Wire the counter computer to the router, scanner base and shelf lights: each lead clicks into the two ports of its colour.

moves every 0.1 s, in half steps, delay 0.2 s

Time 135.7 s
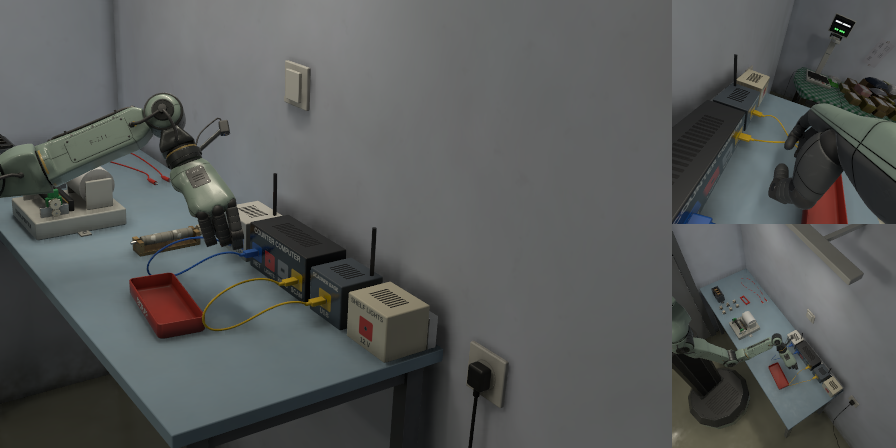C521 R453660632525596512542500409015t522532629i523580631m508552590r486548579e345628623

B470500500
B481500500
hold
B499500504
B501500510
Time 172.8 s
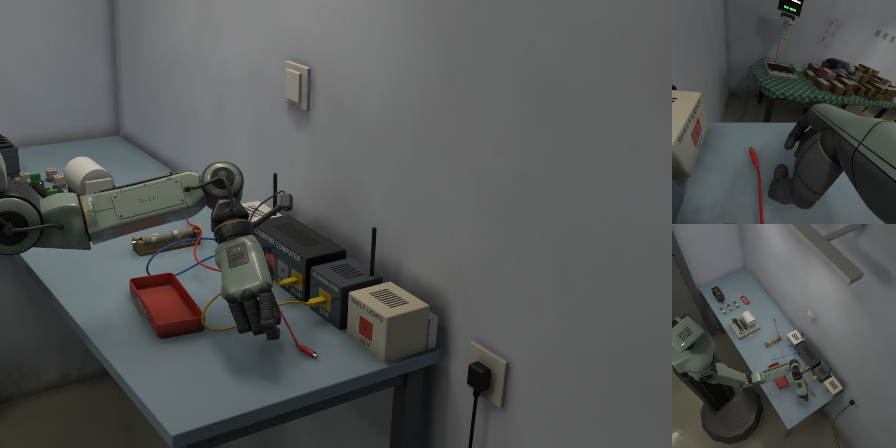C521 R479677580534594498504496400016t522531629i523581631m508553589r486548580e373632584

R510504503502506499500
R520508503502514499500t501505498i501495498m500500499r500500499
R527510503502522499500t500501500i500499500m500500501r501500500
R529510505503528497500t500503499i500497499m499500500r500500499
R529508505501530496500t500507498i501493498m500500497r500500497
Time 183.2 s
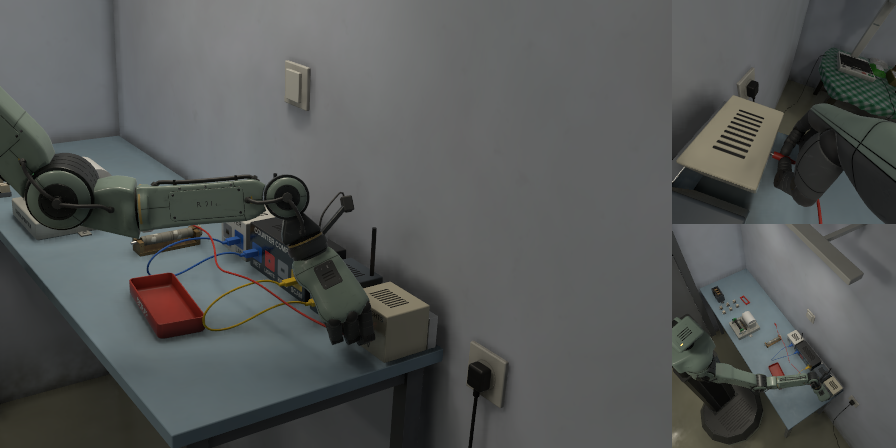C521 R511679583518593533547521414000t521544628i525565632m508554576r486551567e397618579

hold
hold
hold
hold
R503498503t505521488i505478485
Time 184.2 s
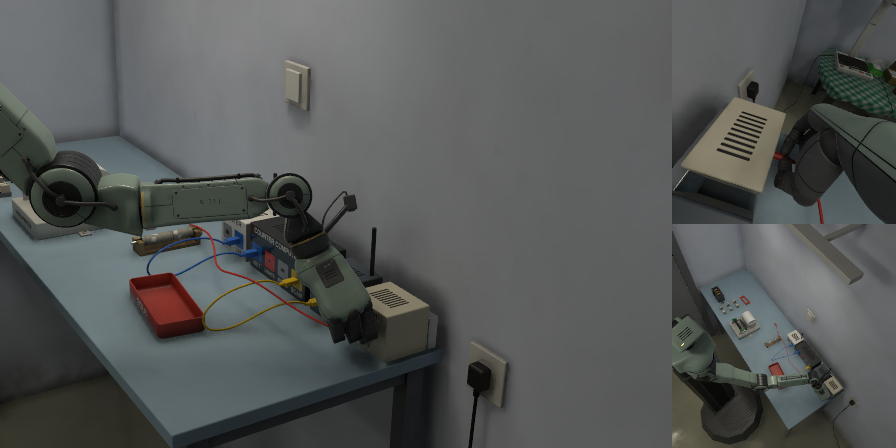C521 R512679584519593533546521414000t520544629i526566632m508554576r486552567e398617579

R498498501t500496500i499503500
R496490499t501492500i499508499m500499504r500499503
R494478496t501491500i498512498m500498508r500499506
R493468492i499509498m500498509r500499506
R487458488t501498500i500503499m500500507r500499507
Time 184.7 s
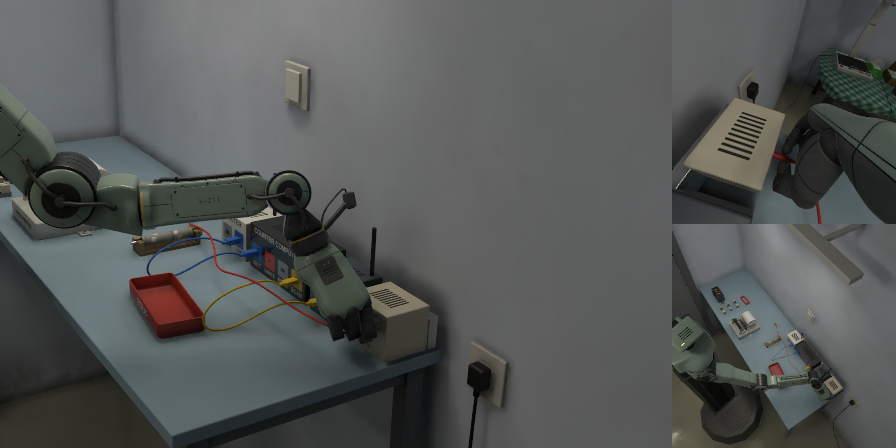C521 R511677584518593533546521414006t521538628i524573631m508553578r487551569e397618579

R479452484m500501505r500499506
R477452483m500501504r500499505
R476456485
R479464488r500499501
R484474491
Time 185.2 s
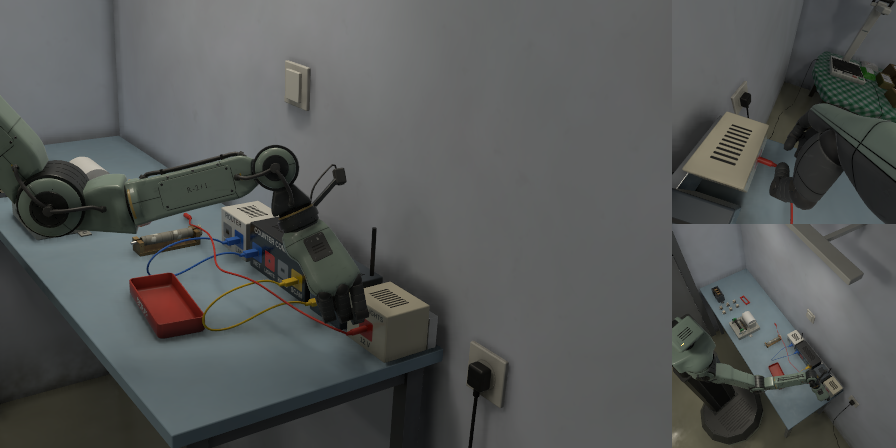C521 R506665580519593532546521414012t522534628i524578630m508552589r487549579e394621577

R492486494
hold
hold
hold
B499500500
B491500500
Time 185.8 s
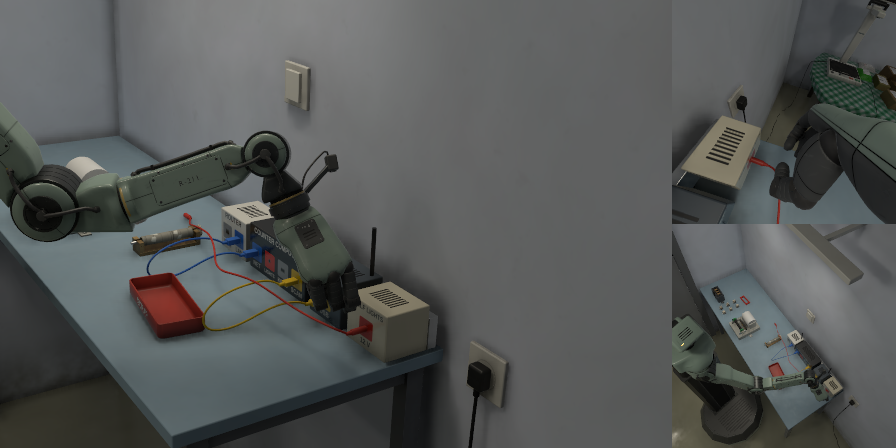C521 R503660578519593533546521414012t522534628i524578630m508553589r487548580e392622576

B478500500
B465500500
B459500500
B460500500
B468500501
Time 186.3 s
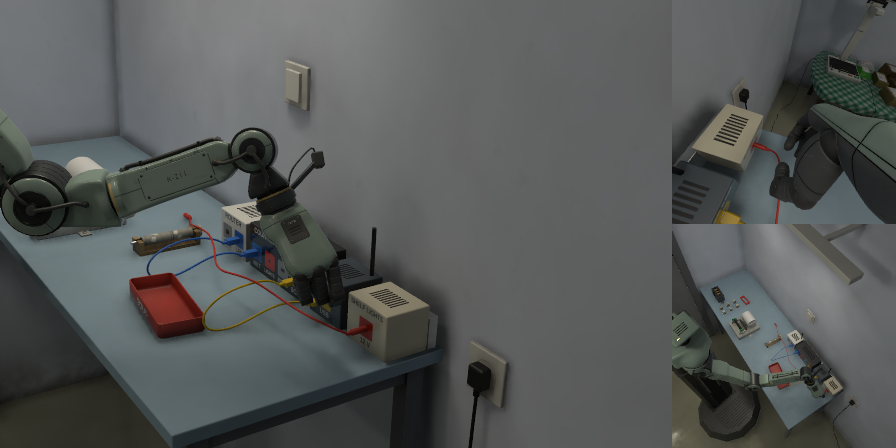C521 R496660586518593533546521414012t522534628i524578630m508553589r487548580e385622582

B482500501
hold
hold
hold
hold
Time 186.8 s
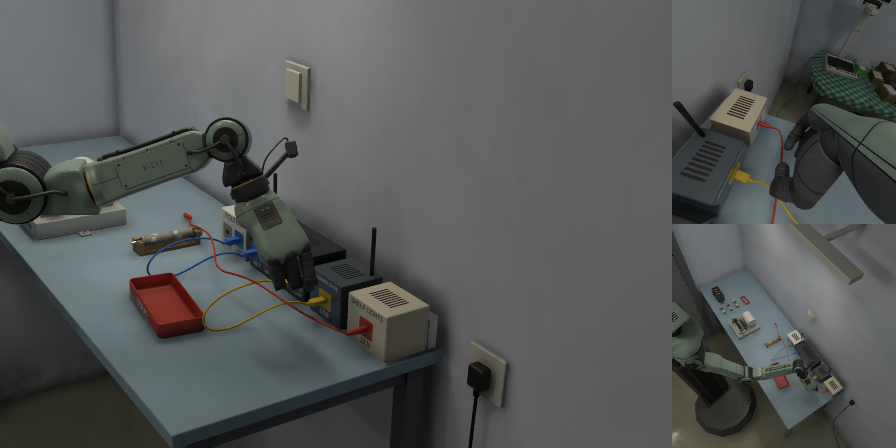C521 R487660594519593532546521414012t522534628i524578630m508553589r487548580e375622592

hold
hold
hold
hold
hold
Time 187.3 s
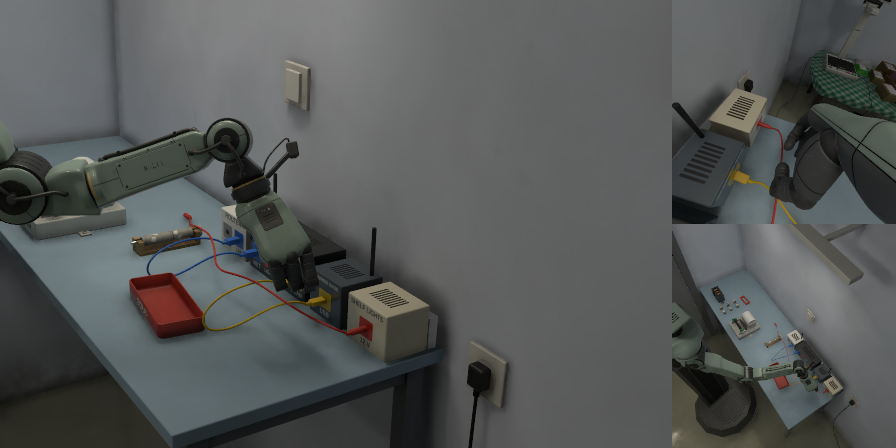C521 R487660594519593533546521414012t522534628i524578630m508553589r487548580e375622592

hold
R495490517500494500500t500498500i499502500
R489482534500488500500
R481474549499482498500
R476466564499478498500
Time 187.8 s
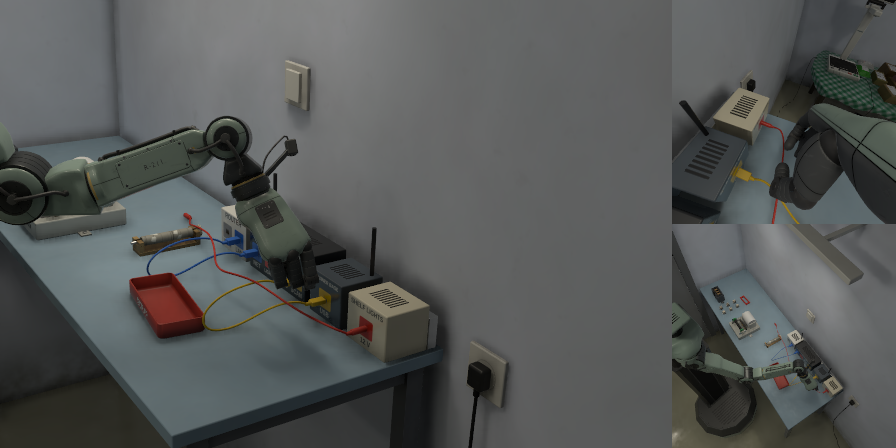C521 R486659596518593533549521415014t522533628i523579630m508553589r487548580e375622592

R469462575501474497500
R464460583501470497500
R459460587501468497500
R457464589501468496500
R458474591501468496500
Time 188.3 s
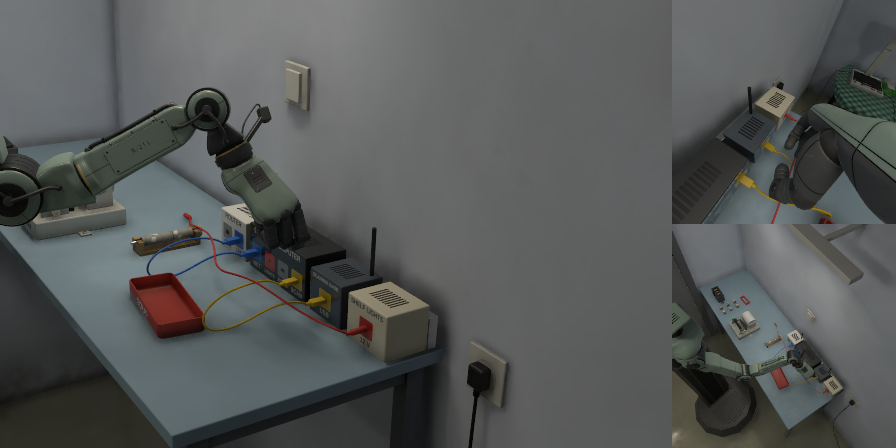C521 R478649616512592536568519430015t522532628i523580630m508553590r487548580e370625597

R460482597501468497500
R462494596501468497500
R465502597501468496500
R465508597501470496500
R463510598501472497500
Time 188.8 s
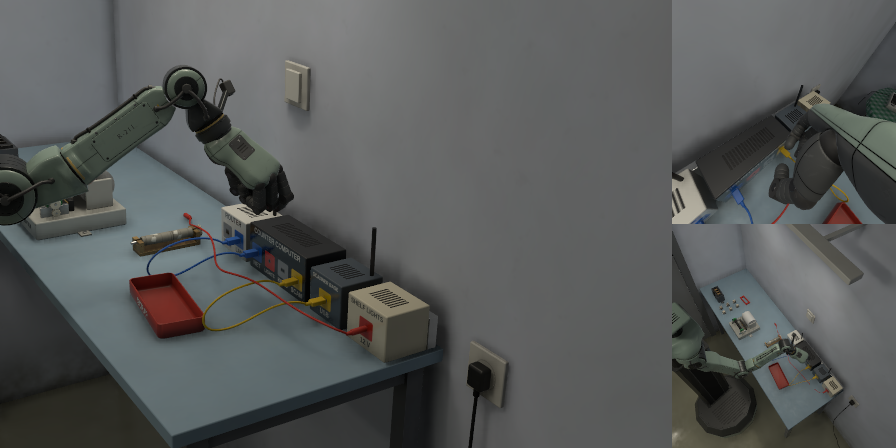C521 R466644643504592538587515453015t522532628i523580630m508553590r487548580e365627604

R460512597503472497500
R457512594502472495500
R452510591502472495500
R449510590502472495500
R449514588502472495500
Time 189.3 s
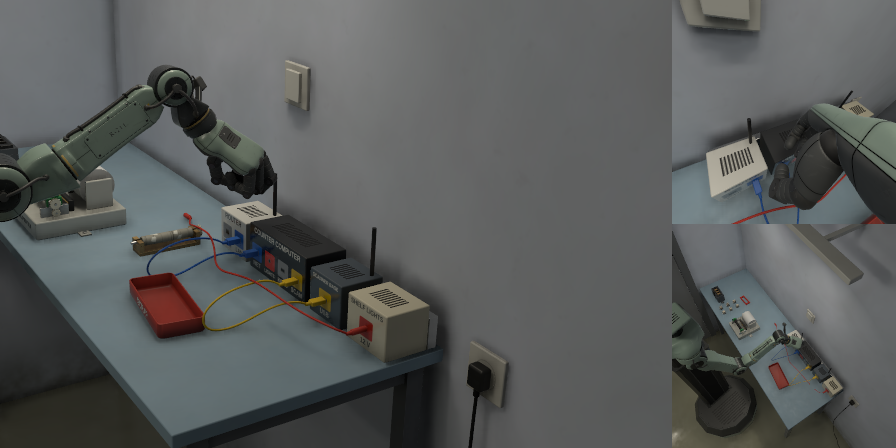C521 R455647670497592539597512479015t522532628i523580630m508553590r487548580e359629610

R449518588502472495500
R453526589504472494500
R457536587504474494500
R460544584502476495500
R462548584502476495500
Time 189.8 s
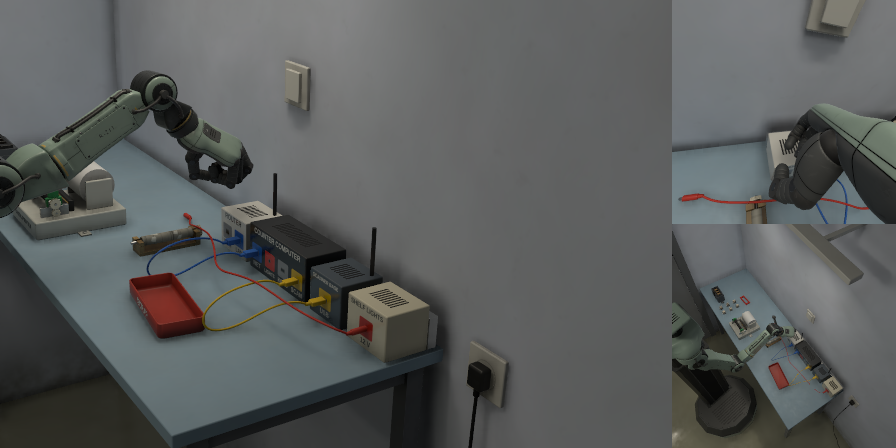C521 R441652695492592539600506506015t522532628i523580630m508553590r487548580e353630615

R464552583504478494500
R465554580504478494500
R465552576504480494500
R466548567504482494500
R470544553502484495500
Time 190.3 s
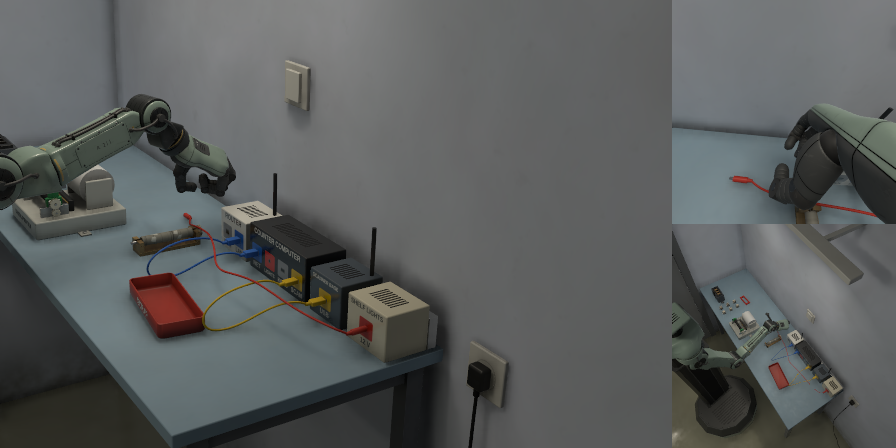C521 R430666718488592538596501528015t522532628i523580630m508553590r487548580e350629621

R477534542503488497500
R485522529503492497500
R489514517
R494508506502498499500
hold
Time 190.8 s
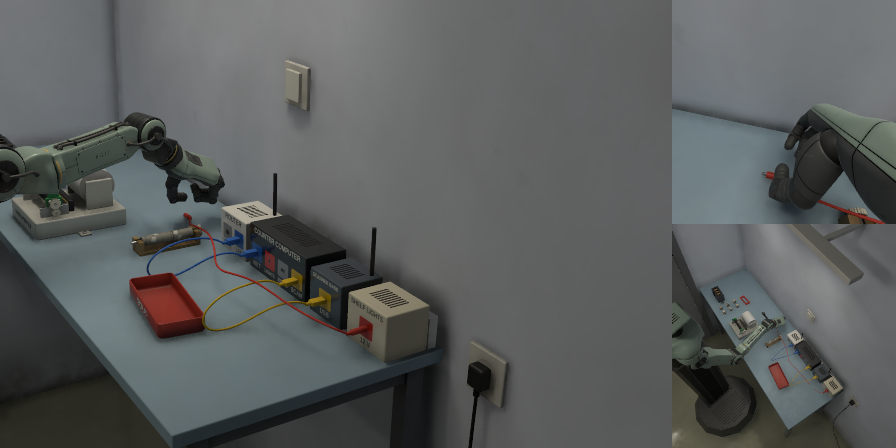C521 R423676731486592538592497540015t522532628i523580630m508553590r487548580e350627626

hold
hold
hold
R497510497496502499500t500503500i500497500
R495520493492502496500t501506498i501495498m500500499r500500499
R493530492490502495500t500500501i500499500m499500500r500500501
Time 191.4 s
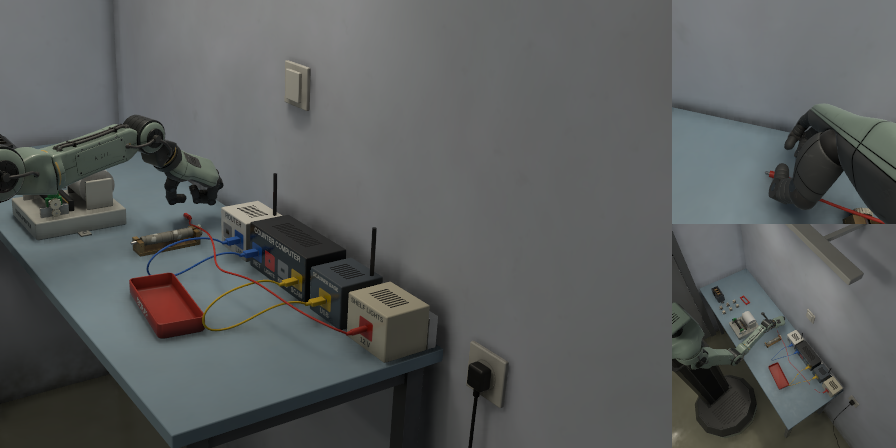C521 R422677731486591539591497541015t522532628i523580630m508553590r487548580e349627626

R491534493490502495500t500501500i500498500r500501500
R494530496t501509497i502491497m500500498r500501498
R499526496497500499500t500499500i500500501m500500501r500499500
R499516498t500498501m500500501r500499501
R500510500
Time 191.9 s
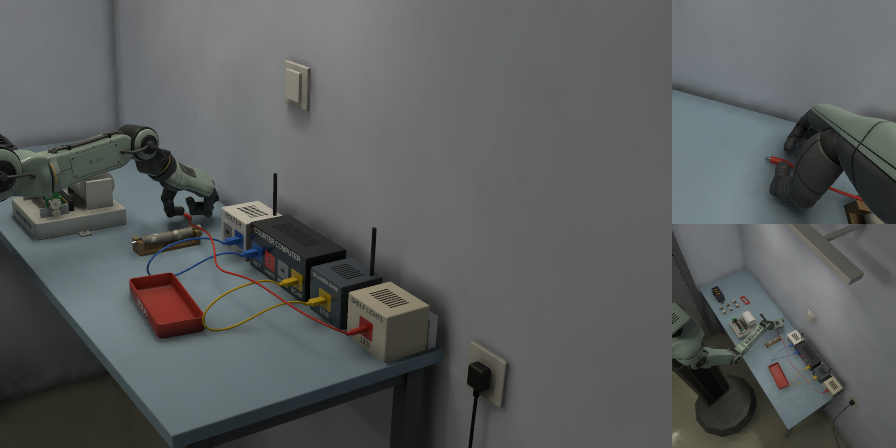C521 R421685729490594532592497539007t522538627i524575629m508552589r487549579e348627627

hold
hold
hold
Rt500503500i500496500
Rt500505500i500495500
Ri501495500
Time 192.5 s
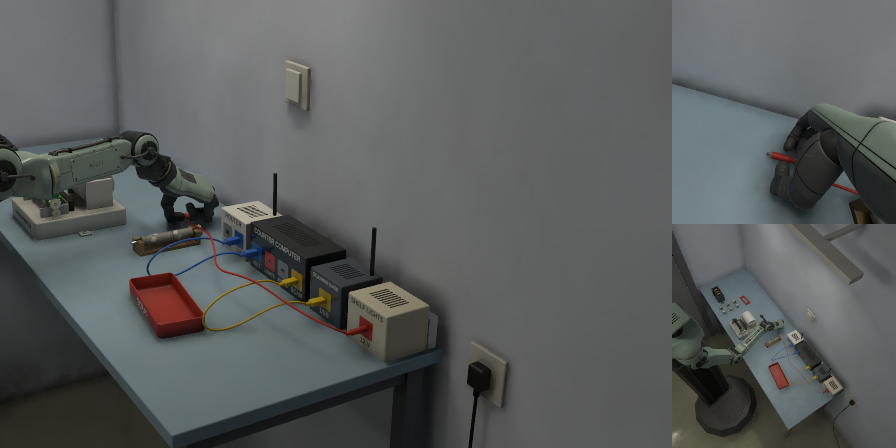C521 R421687729490594531592497539010t522536628i524577631m508552590r487548580e348627627

Ri501495500
Ri501495500
Rt500501500i500495500
Rt500503500i500495500
Rt500504500i501495500
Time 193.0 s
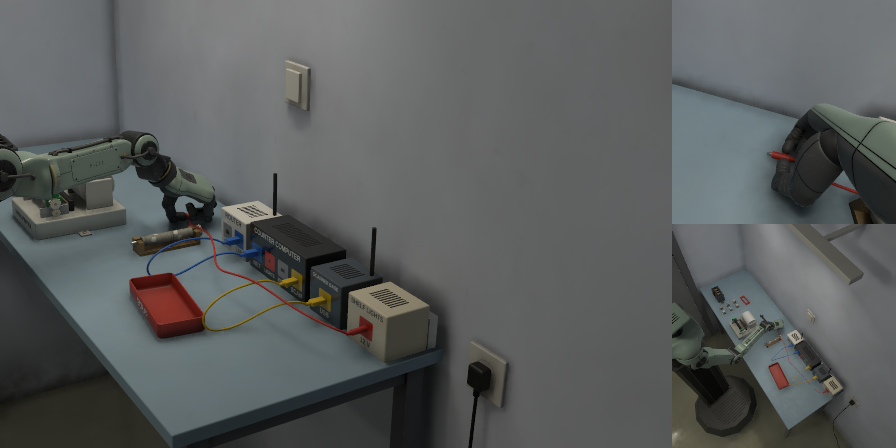C521 R421687729490594531592497539001t522541628i525570631m508552590r487548580e348627627

Rt500501499i500498498
R500502500t501503498i501496497m500500497r500501497
Rt501506496i501494495m500500496r500500496
Ri501494497
R498500501t501507497i501493497m500500496r500500497
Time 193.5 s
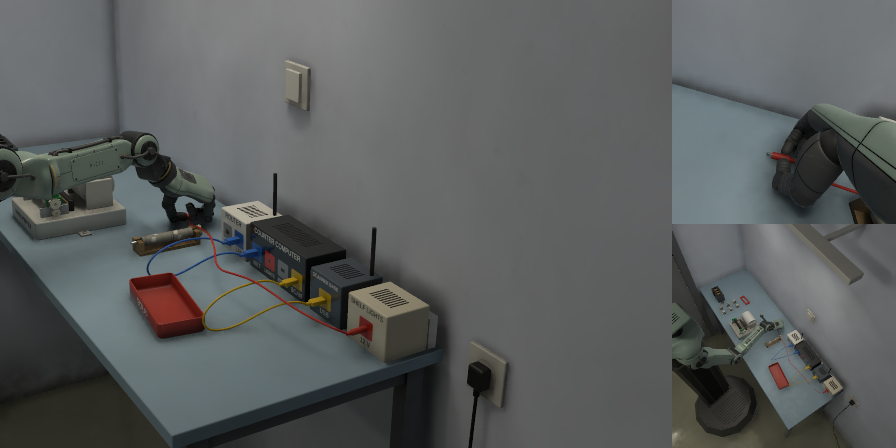C521 R421687729490594531592497539000t522541629i525567630m508552589r487548579e348627627

Rm500500496r500500497
R500502500m500500496r500500497
R500502500i501494497m500500496r500501497
Rm500500496r500501497
hold
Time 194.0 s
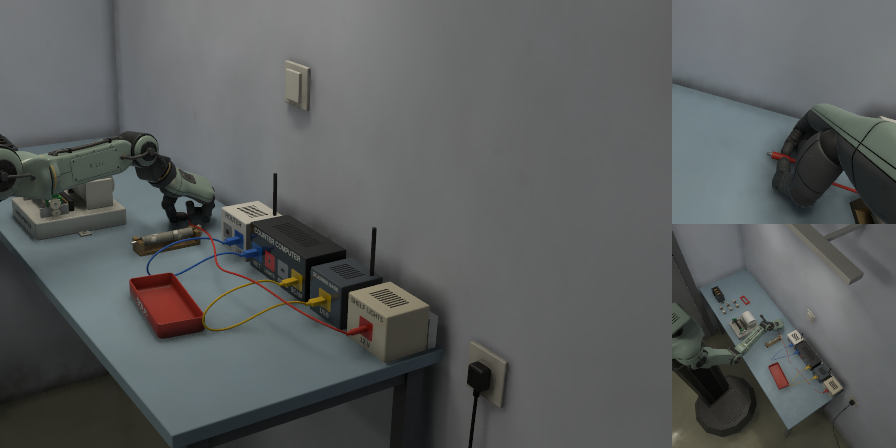C521 R420688729490594531592497539000t522542628i525566630m508553582r487548574e348627627

R500502500m500500497r500501497
hold
Rm500501498r500501498
hold
Rr500502499
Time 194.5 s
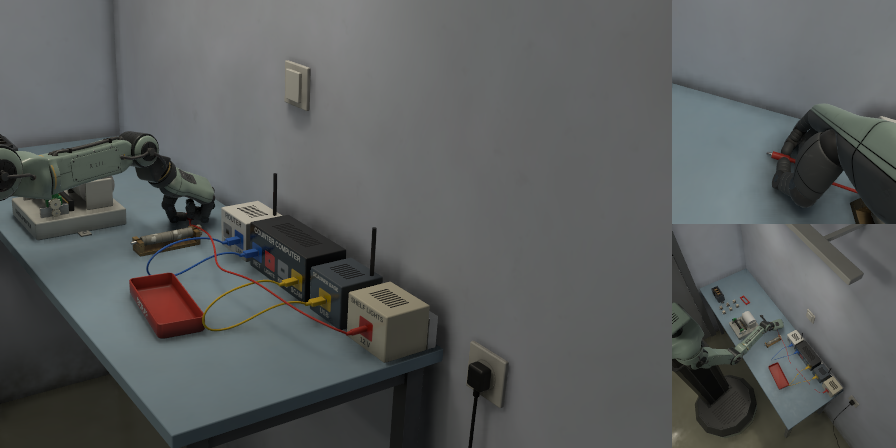C521 R421688729490594531592497539000t523542628i525566630m508553577r487550569e348627627

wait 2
R500496500t502514493i503488493m500500501r500499501
R500492500t503523487i504480487m500500502
R501482502t504528482i503476482m500500501
R501474502i500478484m500500499
R500470500t507525485i503479486r500501499
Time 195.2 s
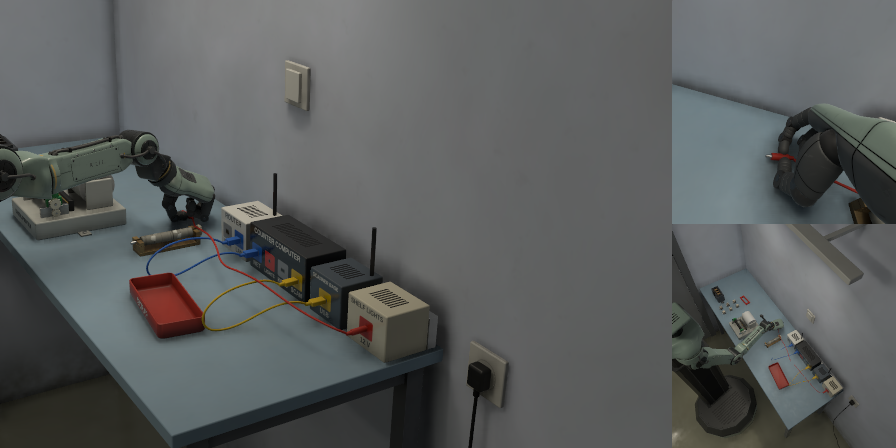C521 R421687729490595531592497539000t520543628i529564629m508554577r487551568e348627627

R500470500t506521489i503482489m500501497r500501497
R500472500t506517491i503485492m500501497
R500478500t505514493i502488494r500501498
R497490499i502488493m501500500r500501500
R500496500
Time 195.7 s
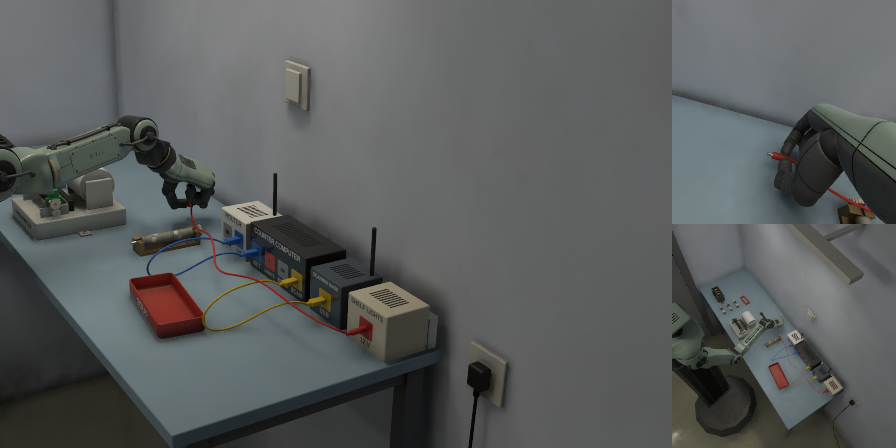C521 R421679729490594531592497539000t521543629i525565631m508555574r487552566e348627627

hold
Rm500500501r500499501
hold
hold
hold
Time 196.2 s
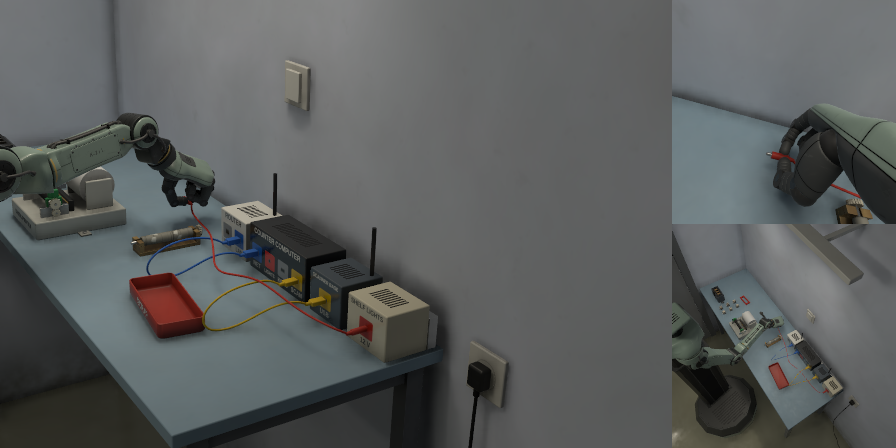C521 R421678729490594531592497539000t521543629i528565631m509555575r487552567e348627627

hold
Rt505515492
hold
hold
hold
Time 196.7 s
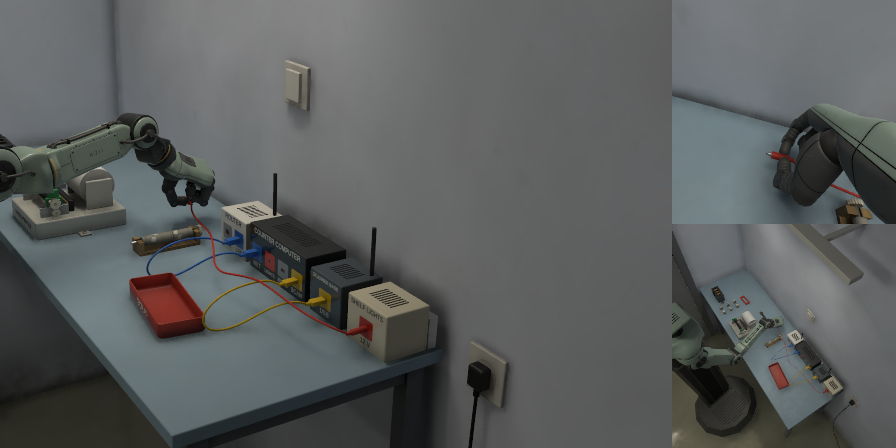C521 R421678729490594531592497539000t522543629i528565631m509555575r487552567e348627627

hold
hold
R502490493499504503500
R505478483499508504500
R507464472498510507500
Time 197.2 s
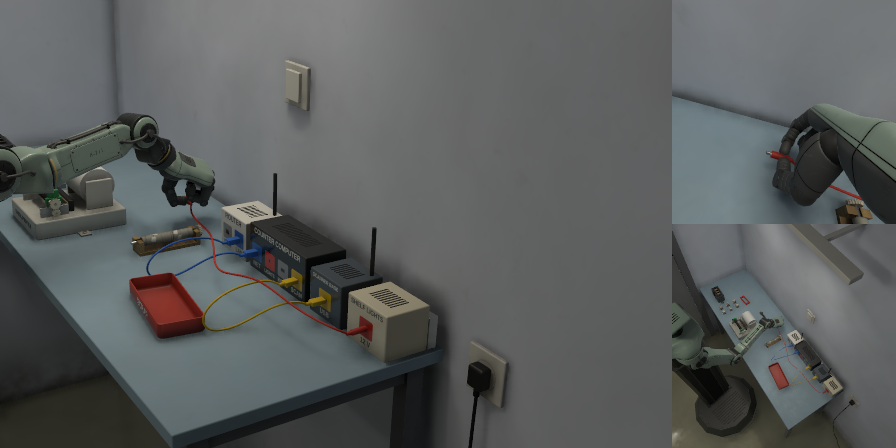C521 R421678729490595531592497539000t523543629i528565631m509555575r487552567e348627627

R507454461497514510500
R505442449498520511500t505518490i501485491
R503434437496524514500t505520488i501483489
R506436428496528514500t506523485i503481487
R512444421497530516500t505525484i505479486
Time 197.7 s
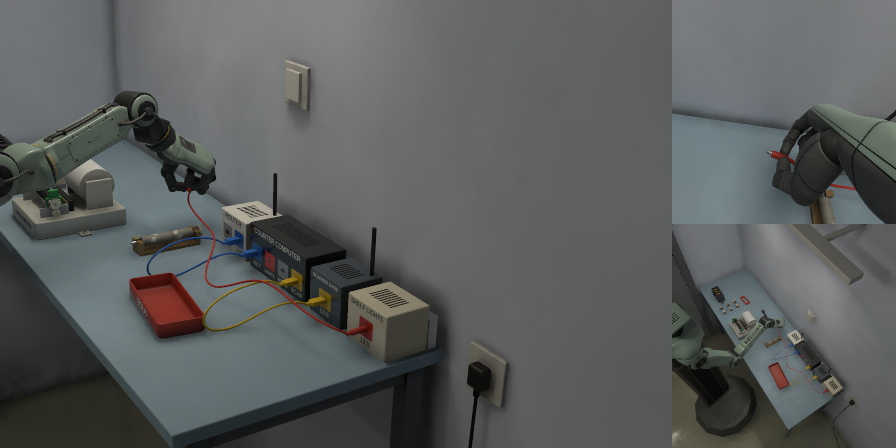C521 R422665718487594532597505525000t523543629i525565631m509555575r487552567e348629624

R519460417495530517500t505528482i505477484
R527474414495530517500t505528481i506476482
R531484415495532515500
R529488415495532515500i506475482
R527490414496532514500
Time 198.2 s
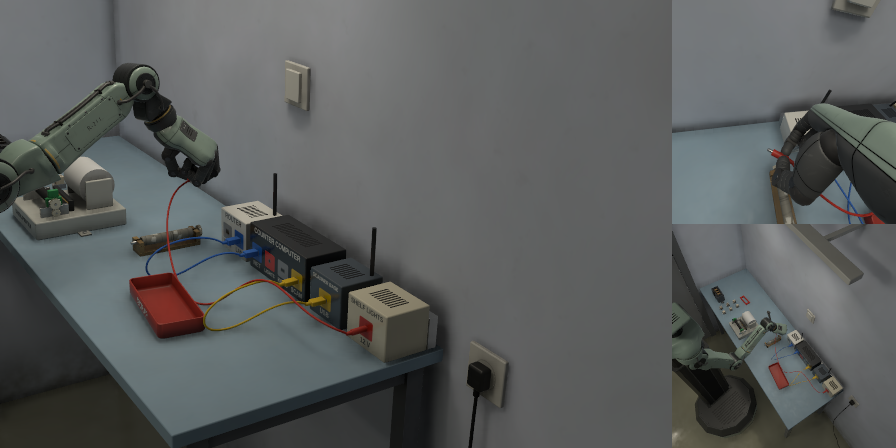C521 R427653696483592534598519496000t524544629i525565631m509555575r487552567e349630619

R525490415496534514500
R521490416496534514500
R519492421496532514500
R521498427496532512500
R525504434496534512500
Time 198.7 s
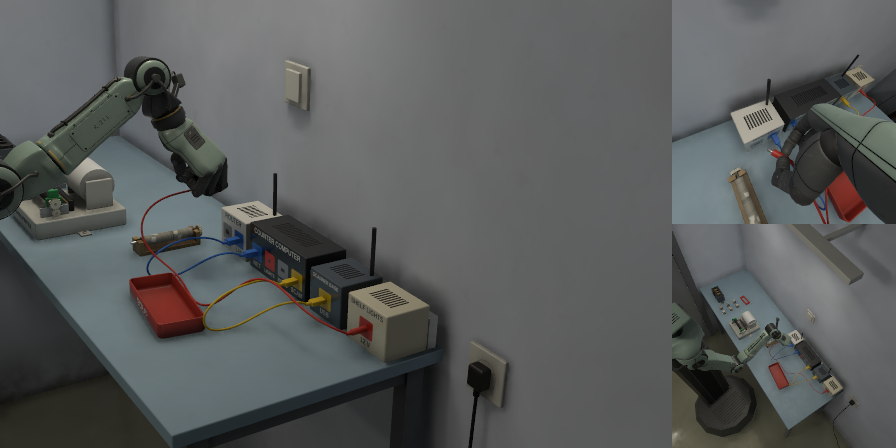C521 R434650673483591538588531465000t524544629i525565631m509555575r487552567e353630614

R529512443496534512500
R533518450495532510500
R536520453495532510500
R537522455495534510500
R535526456494534508500
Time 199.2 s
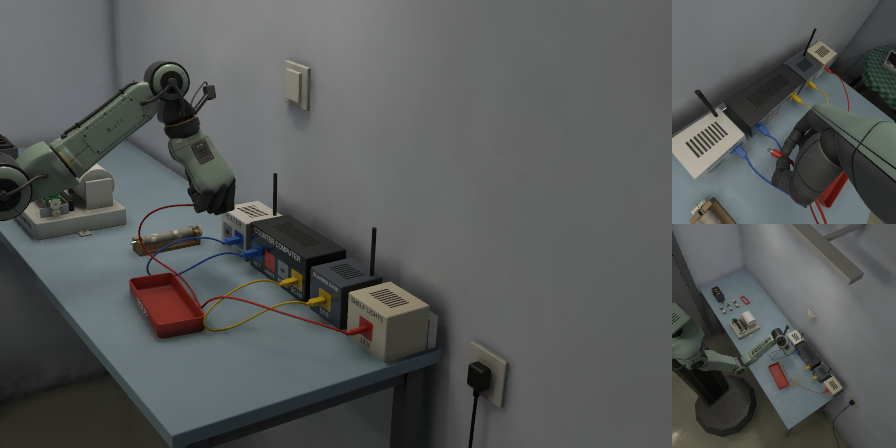C521 R442653657485590540569539439000t524544629i525565631m509555575r487552567e359629611

R535528456494534506500
R537538461494534508500
R539548471494532508500
R538560489496528506500
R537566504494522502500
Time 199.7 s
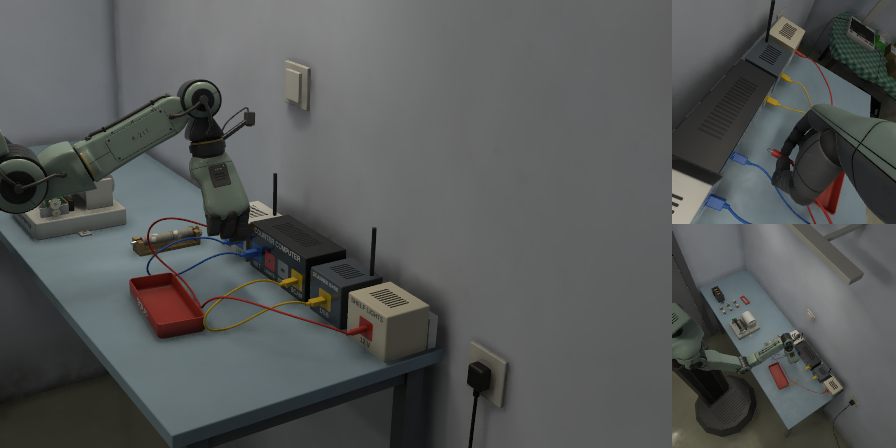C521 R453662645490591541542541419000t524544629i525565631m509555575r487552567e367625610

R529558509496514501500
R519544512
R512528509499502498500
R506516504
R503506503
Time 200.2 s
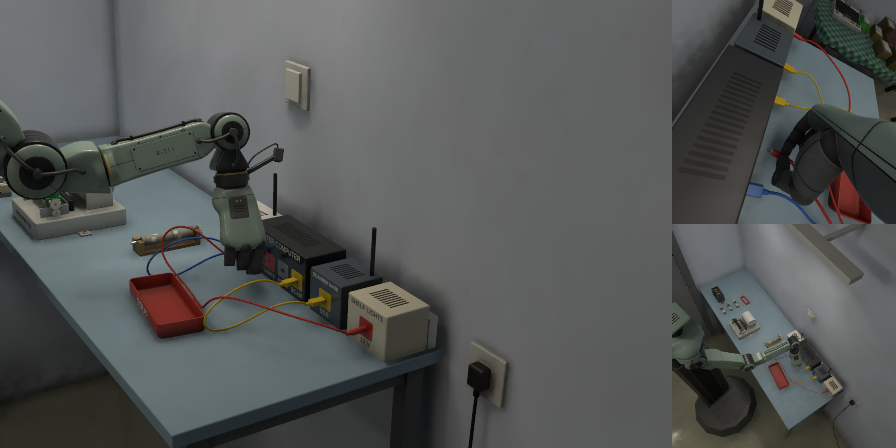C521 R461677646493592539528540413000t524544629i525565631m509555575r487552567e374619613

hold
R500500500
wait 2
R502502499503496497500
R503504501506492494500t504528481i506475481
R503504501507490491500
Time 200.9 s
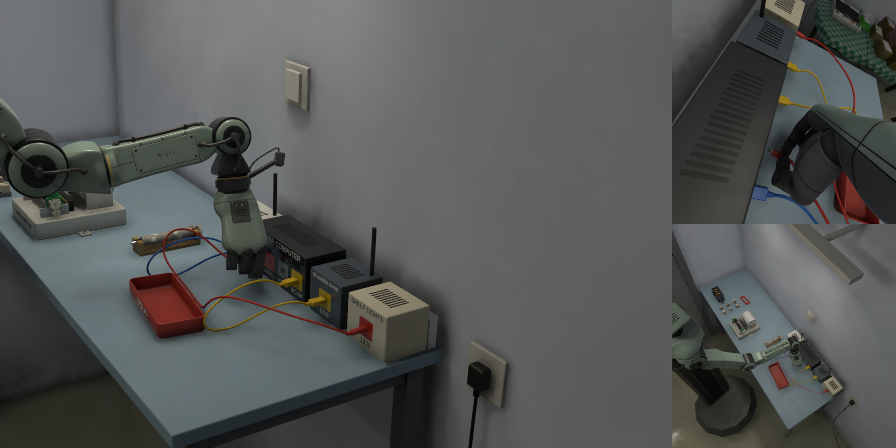C521 R461679647494592539528539412000t524544629i525565631m509555575r487552567e374619614

R504504501509486488500
R505502502508486487500
R503502501508486487500
R503500501508486487500
R502500499508486487500
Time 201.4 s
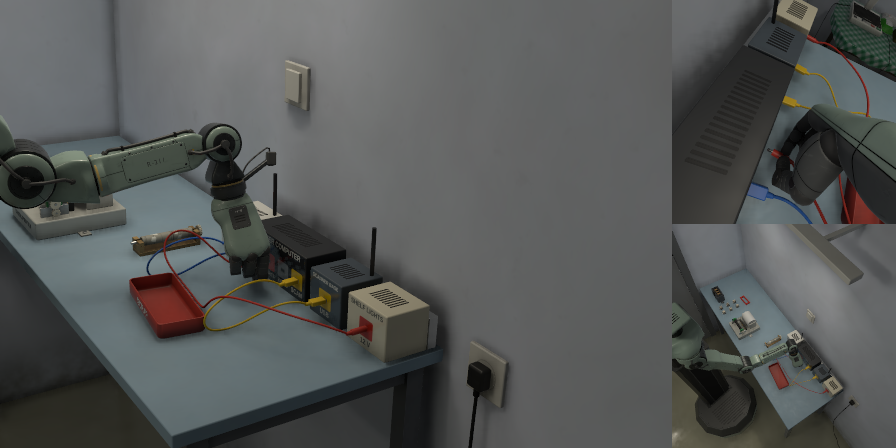C521 R463680647497589545541542419000t524544629i525565631m509555575r487552567e370623610

R502498499506488487500
R502496499507490489500
R500496500506494492500
R500498500502496495500
R501500502501498497500
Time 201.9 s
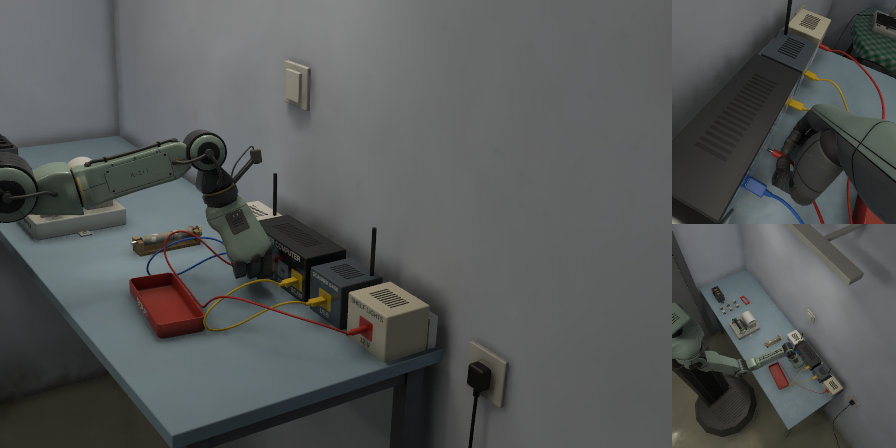C521 R464679648501586550556541428000t524544629i525565631m509555575r487552567e363628606

R503500503
R505500502
R506500504
R506500504
R506498504
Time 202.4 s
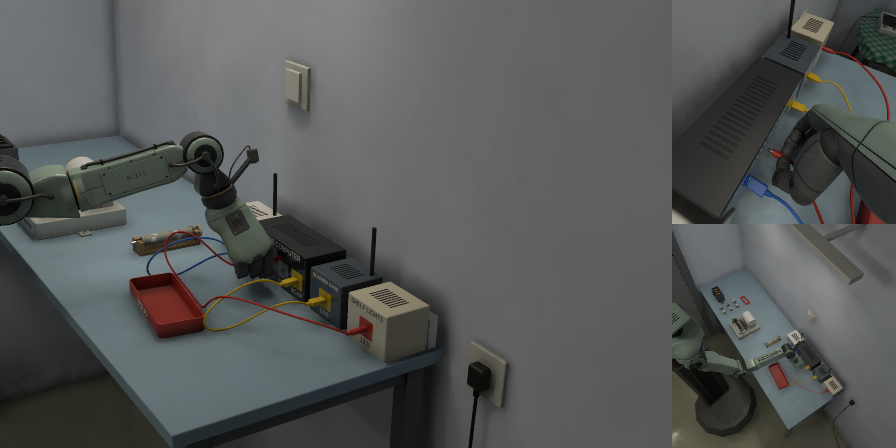C521 R464679648503586552558541429000t524544629i525565631m509555575r487552567e362628605

hold
hold
R506496506499504503500
R510494509496510506500
R510494511496512506500
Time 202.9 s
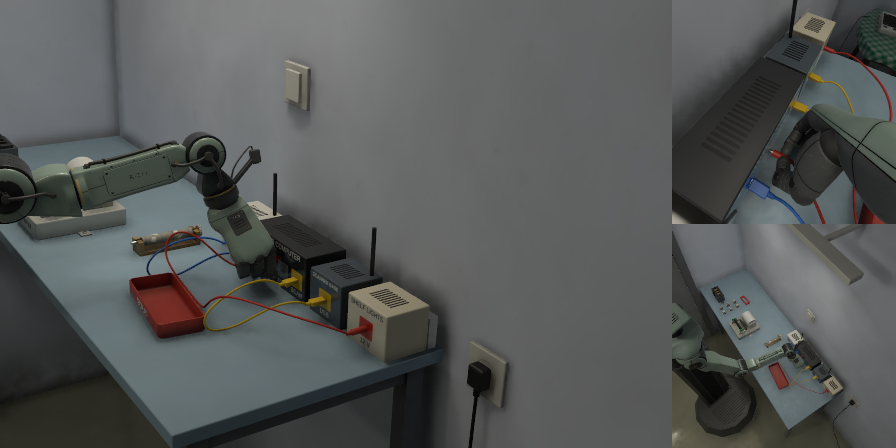C521 R465679649503586552558541429000t524544629i525565631m509555575r487552567e363628606

R510496511496510506500
R513496512497506503500
R515496512
R512496511
hold
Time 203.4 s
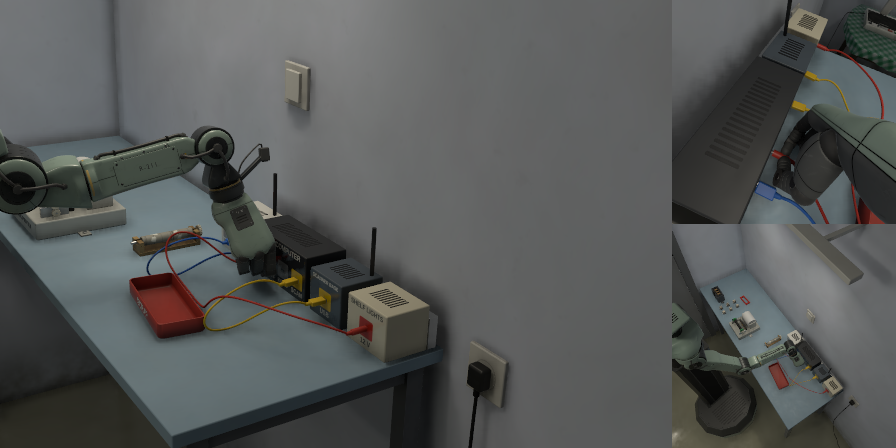C521 R466679650503587548549541423000t523544629i525565631m509555575r487552567e368624609

hold
hold
R506498504500500500500t502515492i503486492
R503498501t501500500i500499500
R500500500t500499500i500501500
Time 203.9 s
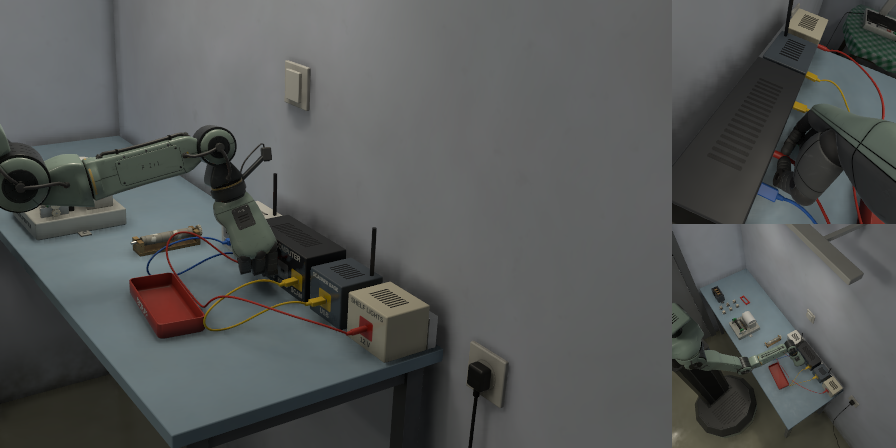C521 R466679650502588548549541423000t522544629i525565631m509555575r487552567e368624609

hold
Rt500499499i500500499
R498500501
R498494501t500495500i499504500m500500501r500500501
R497488499t500492500i499510499m500499506r500498506
R494476496t500492501i498513498m499497509
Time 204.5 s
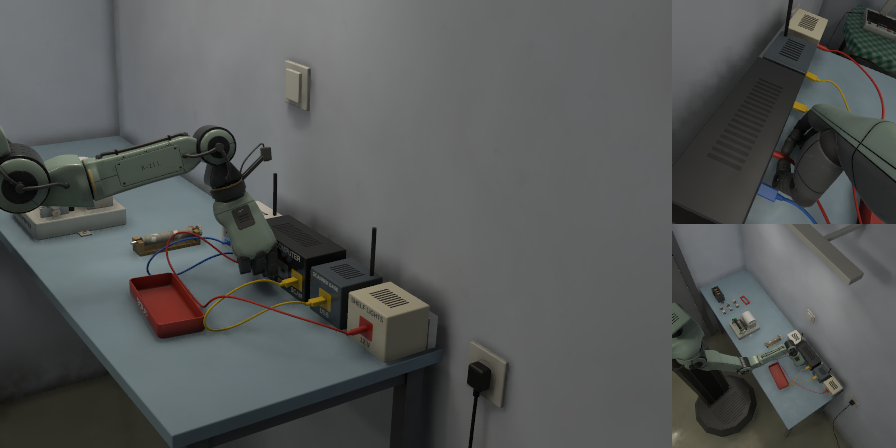C521 R466679650502588548549541423000t522542628i524568631m509555575r487552567e368624609

R491468493t500496500i499507499m499498509r500499506
R485458488i500501500m499500507r500499506
R479452484t500501500m500501505r500499506
R477454483
R476458485m500500502
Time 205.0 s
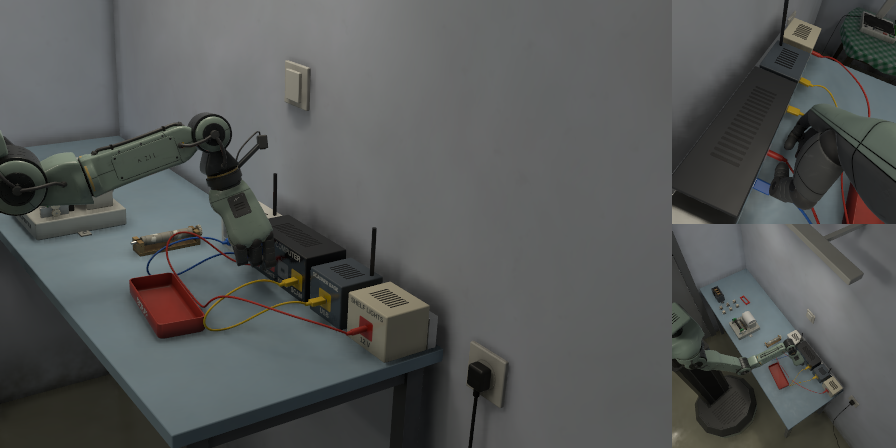C521 R464671649503588548549541423013t522534629i523579630m508552586r487549575e366625608

R479464488r500500501
R484474491
R494488494
R499496496
hold
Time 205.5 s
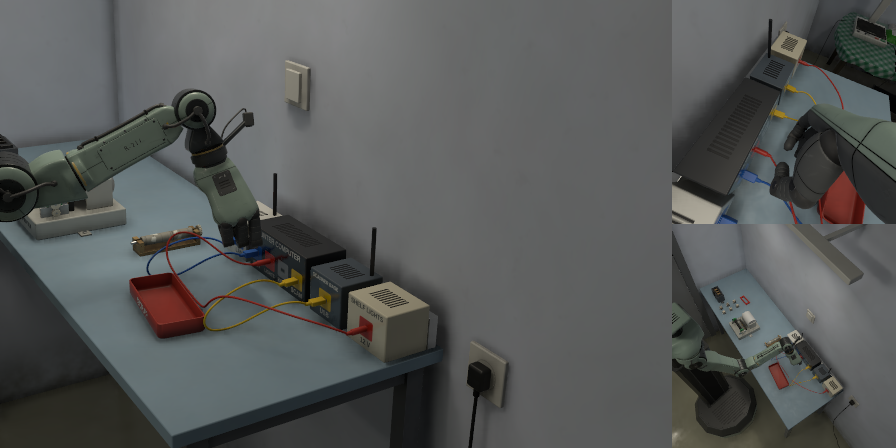C521 R458661645503588548549541423011t522535629i523578630m508552589r487549579e363627607

hold
R489494493t500497500i499502500
R478486485t500494500i499505500
R466478476t500491500i499508500
R458476472t500490502i499510501
